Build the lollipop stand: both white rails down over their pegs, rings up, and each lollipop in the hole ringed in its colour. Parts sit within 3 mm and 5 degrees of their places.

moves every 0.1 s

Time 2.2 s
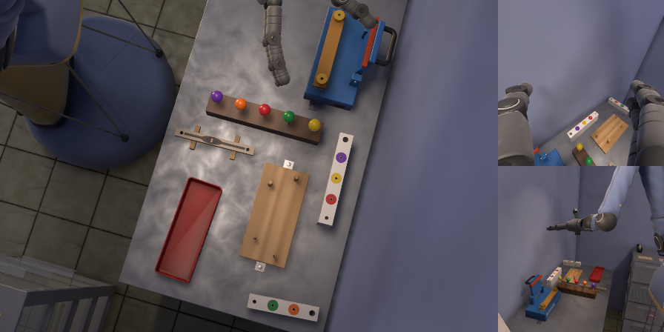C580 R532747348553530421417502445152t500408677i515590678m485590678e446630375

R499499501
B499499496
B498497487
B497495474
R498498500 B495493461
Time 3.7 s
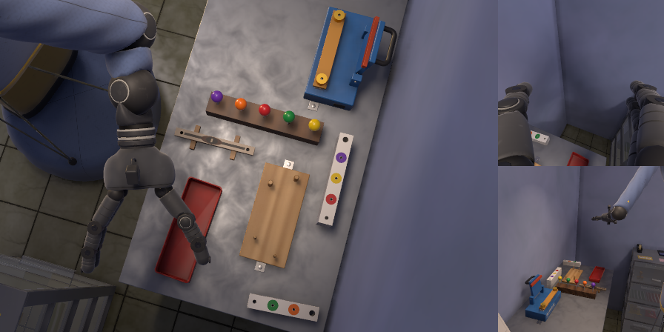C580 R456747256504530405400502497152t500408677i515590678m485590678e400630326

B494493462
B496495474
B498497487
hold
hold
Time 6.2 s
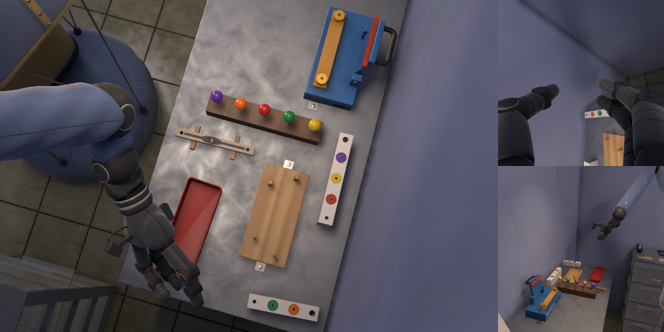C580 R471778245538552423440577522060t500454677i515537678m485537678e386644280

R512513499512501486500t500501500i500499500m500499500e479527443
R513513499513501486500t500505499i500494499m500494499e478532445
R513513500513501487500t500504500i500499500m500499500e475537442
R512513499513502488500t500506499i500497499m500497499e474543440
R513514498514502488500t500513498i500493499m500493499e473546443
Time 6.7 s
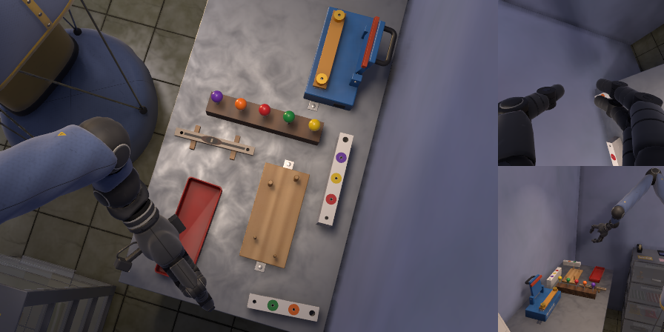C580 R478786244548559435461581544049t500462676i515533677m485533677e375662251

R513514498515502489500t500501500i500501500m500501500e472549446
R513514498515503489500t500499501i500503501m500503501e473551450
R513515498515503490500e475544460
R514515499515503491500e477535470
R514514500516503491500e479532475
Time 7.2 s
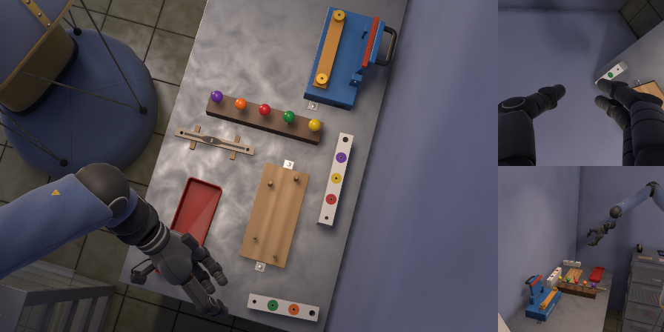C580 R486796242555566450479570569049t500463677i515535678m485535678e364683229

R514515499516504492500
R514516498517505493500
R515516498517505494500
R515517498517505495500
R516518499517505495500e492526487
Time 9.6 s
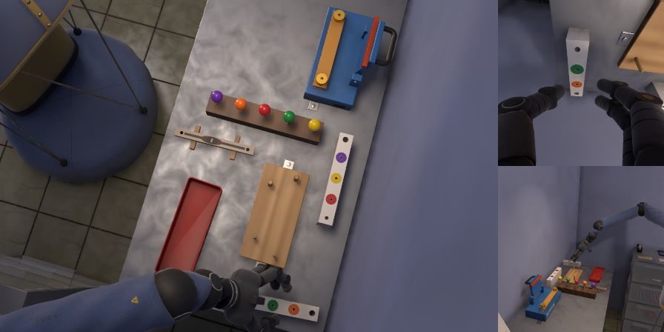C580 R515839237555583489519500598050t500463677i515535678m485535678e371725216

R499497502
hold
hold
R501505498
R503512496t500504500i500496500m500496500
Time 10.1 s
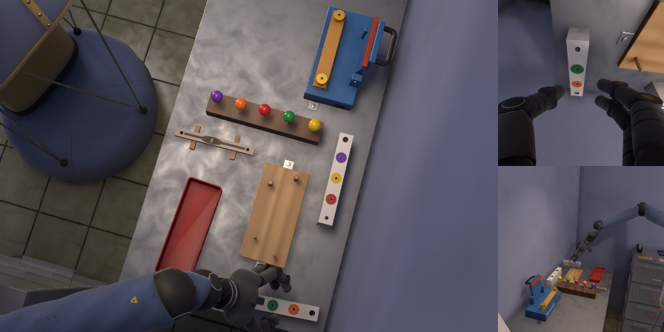C580 R515840237555583489519500598050t500463677i515535678m485535678e372725216

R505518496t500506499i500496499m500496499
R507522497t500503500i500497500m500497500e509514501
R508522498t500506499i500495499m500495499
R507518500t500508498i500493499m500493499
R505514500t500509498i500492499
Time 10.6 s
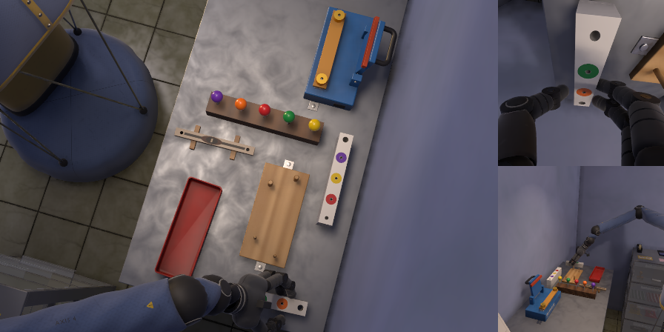C580 R519851235554583489519500598036t500471676i515530678m485529677e377732216

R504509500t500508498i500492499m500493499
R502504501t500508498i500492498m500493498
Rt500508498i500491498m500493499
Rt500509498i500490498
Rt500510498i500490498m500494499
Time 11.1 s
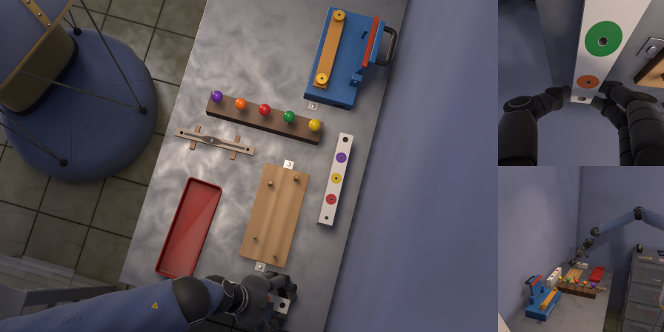C580 R520854234555583489519500598027t500475675i515526677m485523677e378734217

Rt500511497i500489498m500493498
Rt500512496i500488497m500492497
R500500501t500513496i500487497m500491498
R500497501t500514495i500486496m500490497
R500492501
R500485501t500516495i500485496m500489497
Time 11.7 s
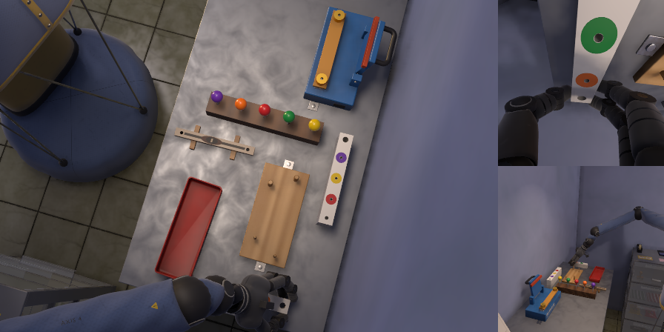C580 R520852234555583489519500598024t500477675i515526678m485521677e378734217

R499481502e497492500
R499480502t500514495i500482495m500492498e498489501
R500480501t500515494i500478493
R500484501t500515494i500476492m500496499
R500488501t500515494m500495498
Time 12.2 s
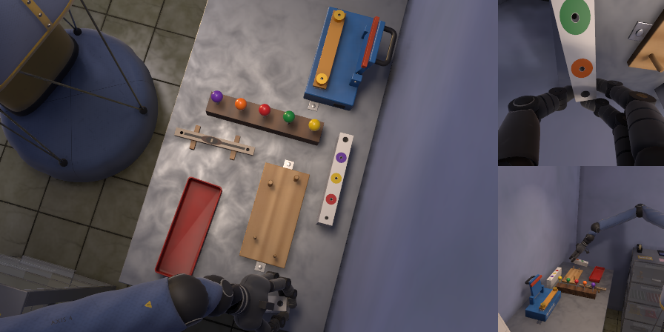C580 R520843234555583489519500598015t500481674i515527679m485510674e376728217

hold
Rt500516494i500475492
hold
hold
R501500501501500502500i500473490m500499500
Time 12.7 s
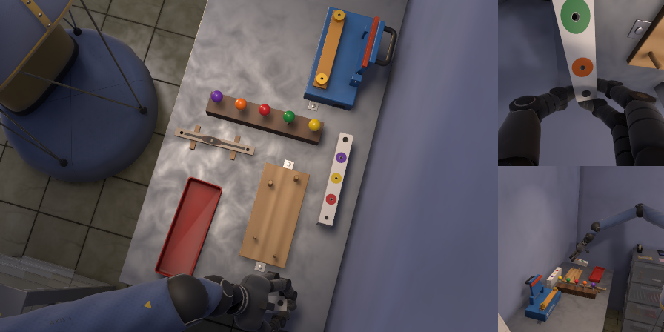C580 R520843234555583489519500598013t500482674i515528679m485506672e376728217

R502502500503500504500
R504506498504500507500
R506509497505500509500
R507511498506500510500
R505511497506500510500
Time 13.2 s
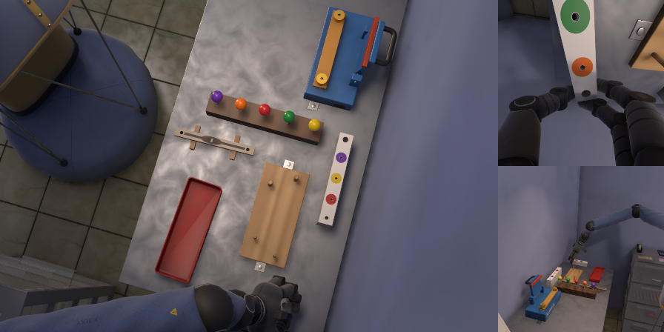C580 R523848233542591498519493598012t500482675i515528679m485506672e384729220

R504510498505500509500e525504512
R503508499504500508500
R502505500503500506500
R501504500503500504500
R501502500502500503500
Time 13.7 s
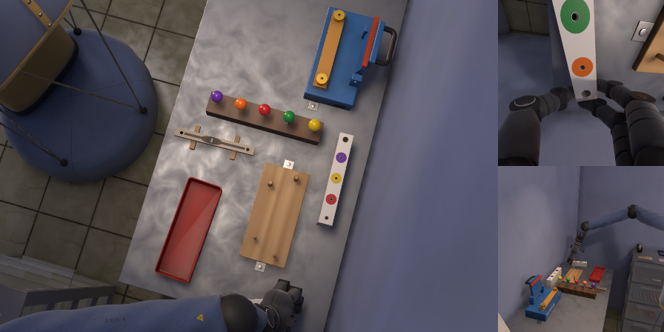C580 R524853232531595506520488597012t500482675i515528679m485506672e393731225

R501500501t500511496i500479493
Rt500504499i500493498
Rt500499500i500501500m500501500
Rt500498500i500502500m500502500
Rt500497500i500503500m500504501
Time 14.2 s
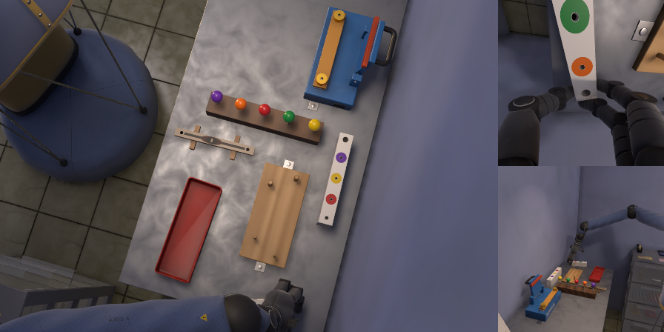C580 R524853232530595506520488597017t500479675i515530679m485507672e395731226

Rt500496500i500504500m500505501
R499499501t500487501i500510499m500521504
Rt500483501i500511499m500525504
Ri500506499m500524504
Ri500501499m500515502
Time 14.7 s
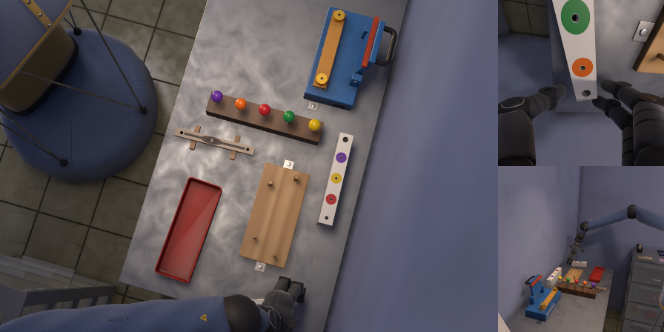C580 R524853232530595506520488597052t500463676i515540678m485533677e395731226

Rt500497500
hold
Rt500499500i500499500m500502500
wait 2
R497498503499499498500
R494497504498498496500
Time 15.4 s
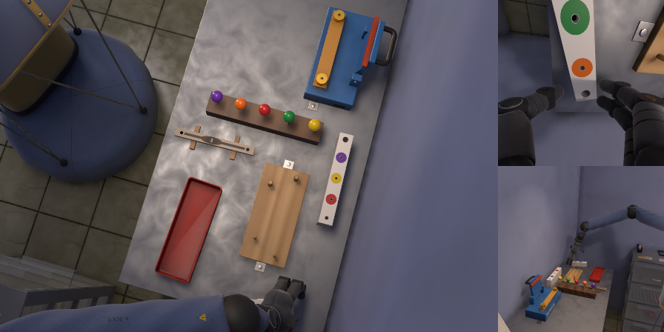C580 R523853232531595505519488597055t500461676i515539678m485538678e394731225

R491496505497497494500
R488496506496496493500
R486497505496495492500
R485498504496494491500
R484499503496495491500e471503487
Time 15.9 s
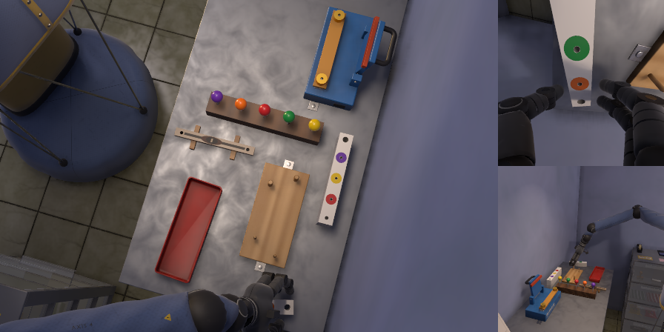C580 R517852234543590502510494599055t500461676i515539678m485538678e380731218

R483500503496495492500t500503500i500496500m500496500e472505488
R480502503496495492500t500504500i500495500e469509487
R478504502497496493500m500496500
R482503501498497495500t500504500i500495500m500496500
R488502501499498497500t500504500i500495500m500496500
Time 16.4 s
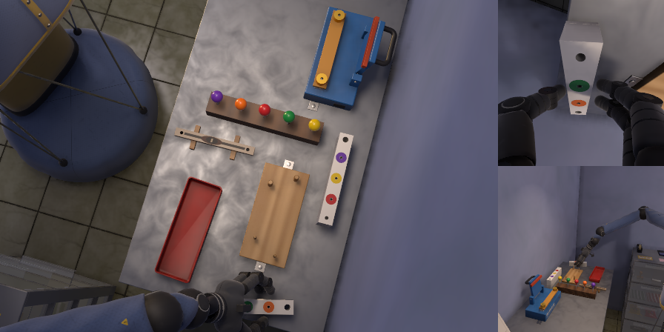C580 R507854235555584499502500600047t500464676i515534678m485534678e364733212

R494501501t500504500m500496500
R497501501t500504500i500496500m500496500
Rt500504500i500496500m500496500
Rt500504500m500496500
R500501500499500500500t500499500i500496500m500496500
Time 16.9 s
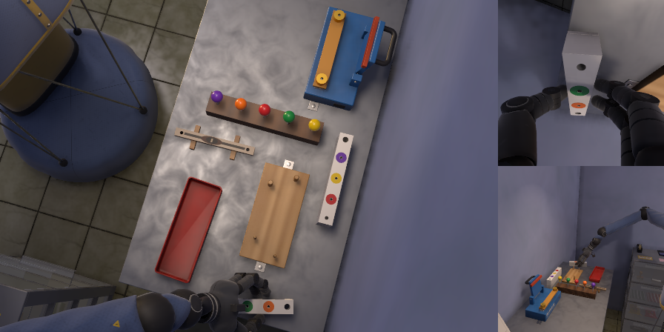C580 R506854235556583500501499600036t500470676i515529678m485528678e362734211

Rm500496500
Ri500496500m500496500
Rm500496500
Ri500501500m500496500
Rm500496500
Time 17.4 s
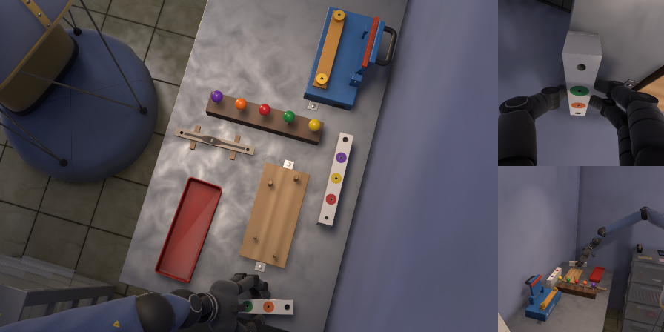C580 R506854235556583500501499600035t500468676i515528677m485522678e362734211

Rt500501500i500500501m500500501
Rt500508498i500494499m500496498
Rt500516495i500488497m500490496
R500501501t500522493i500482495m500484494
Rt500518494i500487497m500483494
R500498501t500519494i500488497m500482494
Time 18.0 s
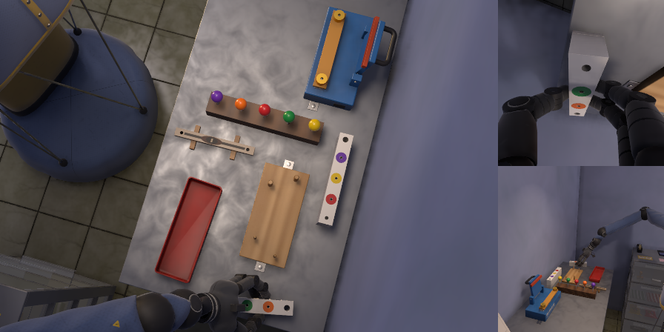C580 R506854235556583500501500600027t500473675i515523676m485522677e362734211

R500494501m500481494
R500489501
R500483501t500514495i500491498m500485495
R500480501t500512496i500493498m500487495
R500480501t500515495i500491497m500485494e498490501
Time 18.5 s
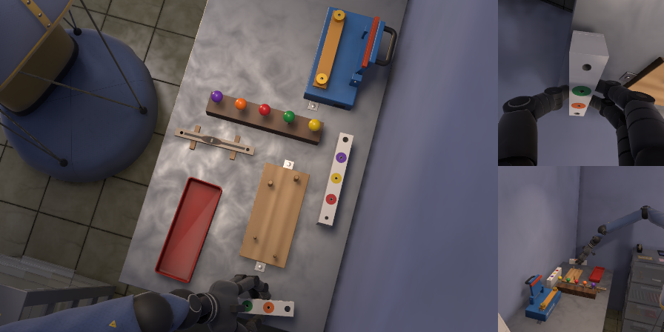C580 R506848234556583499501500600027t500473676i515523677m485521678e360731211

R500482501t500517494i500489497m500483494
R500485502t500519493i500488496m500481493
R500491502
R500495501
hold
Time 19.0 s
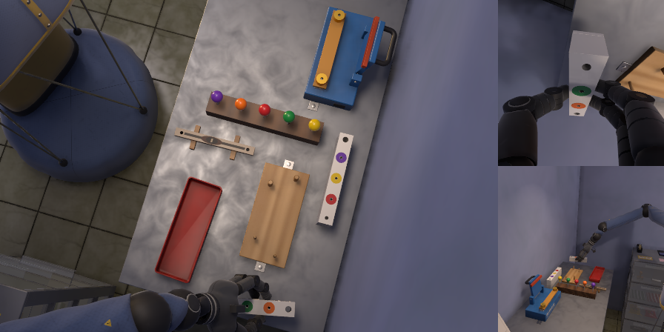C580 R506842235556583499501500600026t500473676i515523677m485521678e360728212

hold
R500491502
R500482502500499500500
R499473505500497500500e495488501
R500468509500494500500e496485502
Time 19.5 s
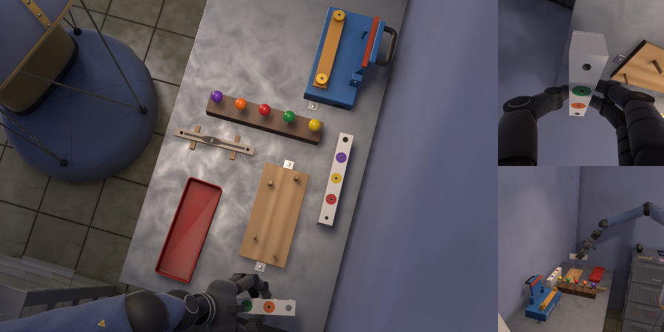C580 R506834236556583501498500600026t500473676i515523677m485521678e358724212

R501469515500488500500e496487502
R501475520500484501500
R502482522500482501500
R503487524500481500500
R502491525500481500500
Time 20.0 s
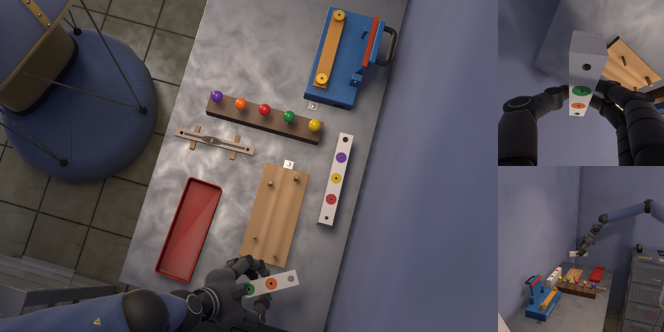C580 R507824247553583518466500594026t500473676i515523677m485521678e358718213

R501493525500482500500e510495504
R502495526500482500500
R502496527500481501500
R502498526501482501500
R502499526501482500500
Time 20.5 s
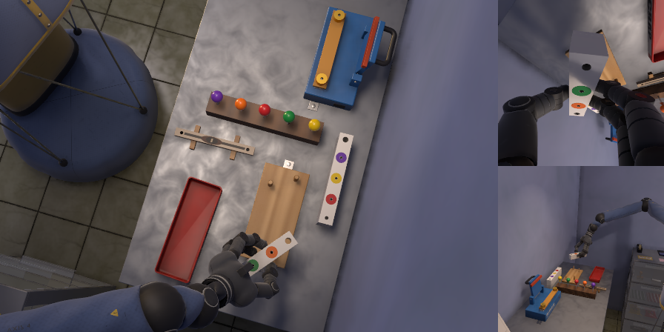C580 R507823262543583536436500577026t500473676i515523677m485521678e365715216

R502501527500481500500
R502501527500482500500e524495510
R503502527500482500500
R503503527500482500500
R502506526500482501500
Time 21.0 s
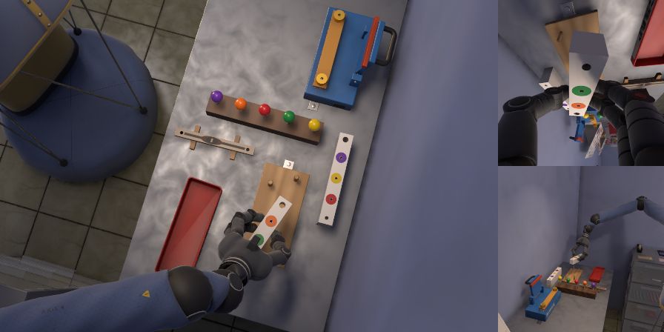C580 R509825276528583548413500550026t500473676i515523677m485521678e377712221

R502507525500482501500
R502510524500482500500
R502513522500484500500
R501519518499489500500
R501523512499493500500
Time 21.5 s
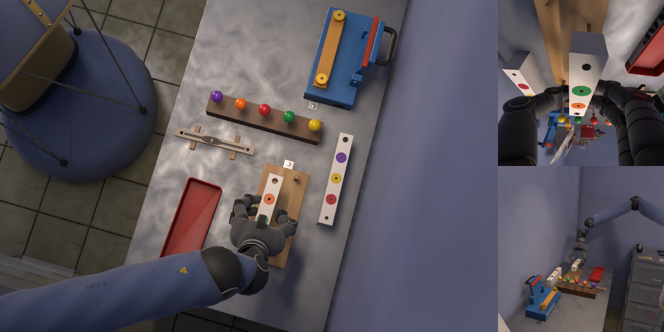C580 R509834288513584554403500524026t500473676i515523677m485521678e392713229

R500520507
R500513503
R499506501
Re503502501
hold
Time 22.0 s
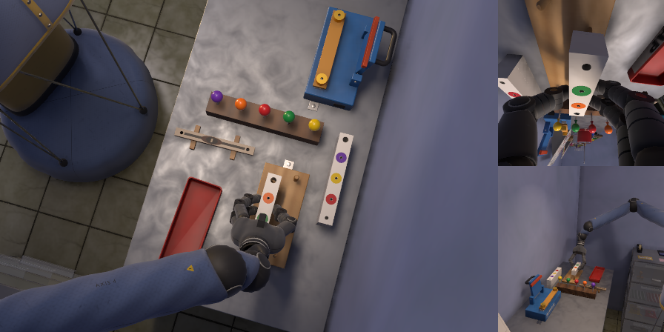C580 R509839288512583554402500522026t500473676i515523677m485521678e395716229

hold
hold
R500498501
R499498502
R498499503
R497501503
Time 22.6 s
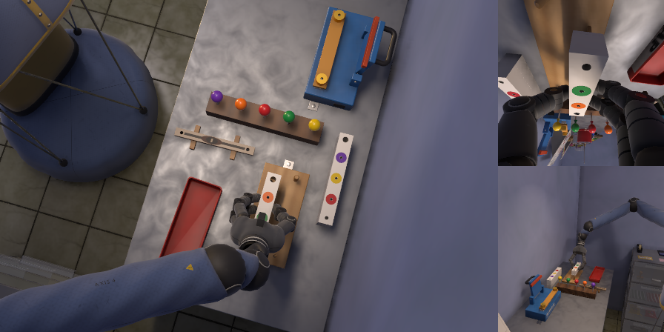C580 R509839289512583554402500522026t500473676i515523677m485521678e395716229

R497502502
R498503502
R499504502
R499505502
R499506501
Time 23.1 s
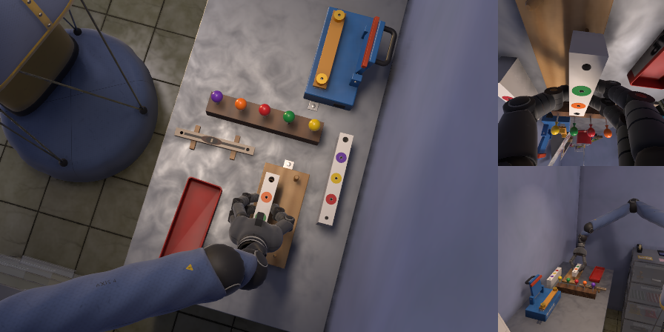C580 R508842289512583554402500522026t500473676i515523677m485521678e395718229

R499508501
R500510501
R500511501
R500512501
R500510501
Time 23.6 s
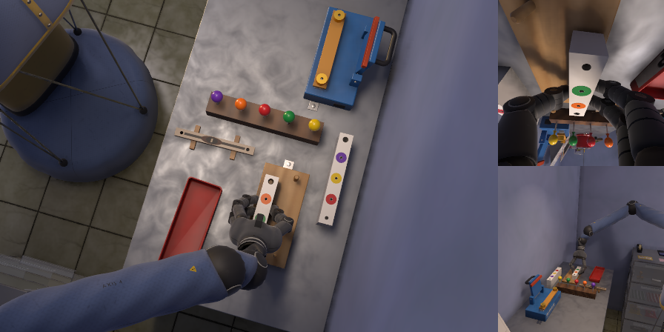C580 R508849289512583554402499522026t500473676i515523677m485521678e397722229

R500506501
R500502501
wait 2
R499501502t500510497i500494498m500490497
R499500502t500499500i500499500m500499500
Rt500499500i500502500m500501500
R499500502500499500500t500498500i500503500m500503500
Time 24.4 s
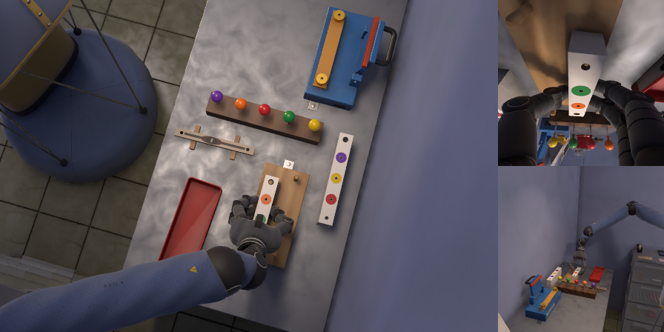C580 R508850289512583554402500522029t500471676i515523677m485522678e397723229

Rt500497500i500505500m500504500
R499500502500500500500t500494500i500508501m500511500
Rt500493500i500511501
R499497501t500493500i500513502m500509500
R500491501t500497501
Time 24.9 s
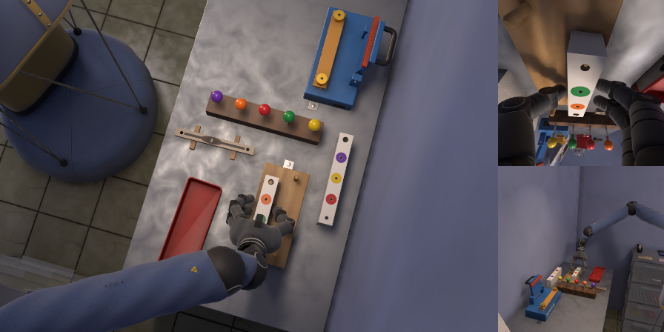C580 R508850289512583554402500522047t500464676i515533677m485533678e397723229

R501481502i500503501e499490502
R501472502e496484502
R503467504499501497500i500499500e491484499
R506469507497503492500i500499500
R509475510494505488500
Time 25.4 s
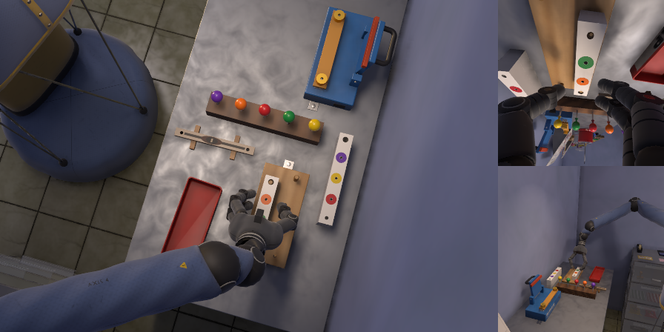C580 R510837290518584552403506524051t500463677i515536678m485535678e392715228

R511481511492506486500
R512485513490506486500
R513489513489506487500
R515489514487506489500
R515490515486506491500e516482516
